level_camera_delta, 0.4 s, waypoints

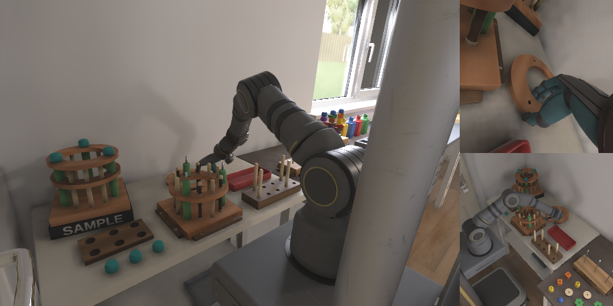R -77 427 869, -2 100 6, -98 -3 19, 29, tips 13 17 104, 21 60 105, 6 58 105. Base. Camera 442, 1 34 94, 100 -3 0

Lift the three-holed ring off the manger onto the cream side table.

R500502500500500500485t502507499i499497499m499497499 B500500500
